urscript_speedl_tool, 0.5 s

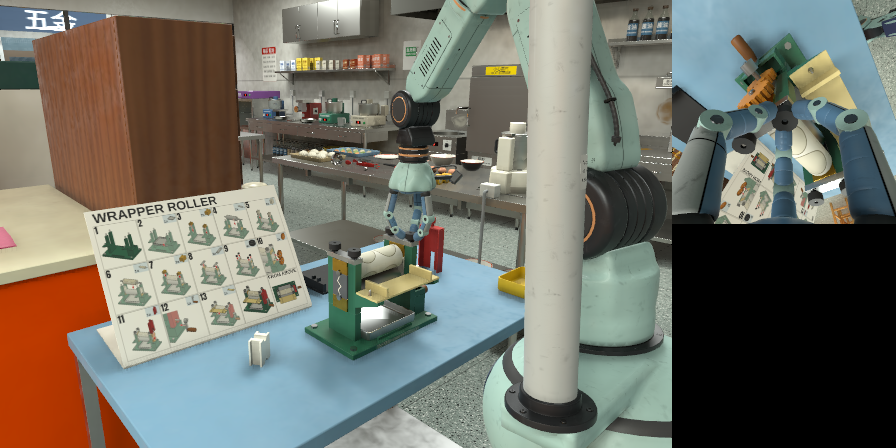R 155 302 1000, 1 100 -1, -44 0 -90, 18, tips 0 -16 146, 16 8 145, -16 9 146. Base. Camera 501, 0 27 96, 100 0 0

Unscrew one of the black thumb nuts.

speedl(in_tool([0.000, 0.000, -0.001, 0.00, 0.00, -1.24]), a=5)
rq_move(206)
set_thumb([0.000, -0.040, 0.016])
set_index([0.039, 0.021, 0.017])
set_middle([-0.047, 0.024, 0.022])
set_base([0.000, 0.000, 0.000])
